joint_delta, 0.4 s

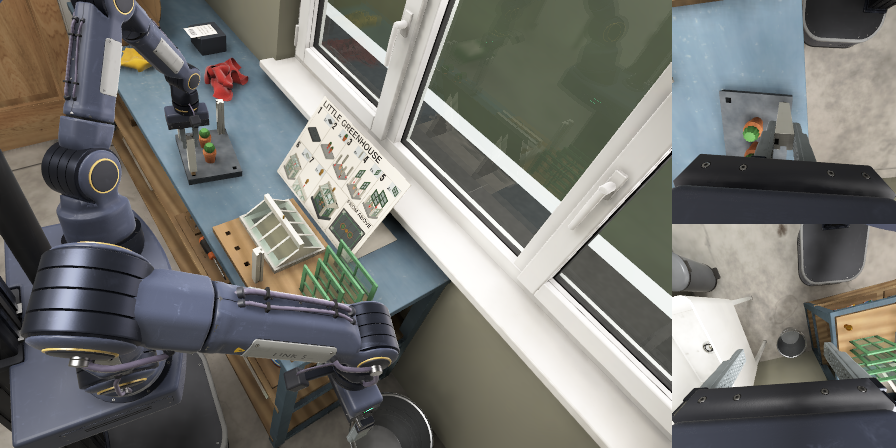R joints 2 4 -20 104 -19 66 -15, 361 -391 1106, 0 0 -100, 0 100 0, 110. L joints 39 26 -9 106 -17 35 53, 324 492 913, 0 -1 -100, -100 4 0, 22. Torso joints 589. Base. Camera 141 -576 1845, 38 53 -76, 90 -42 16

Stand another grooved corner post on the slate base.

L502515498499500485501489 B500500500
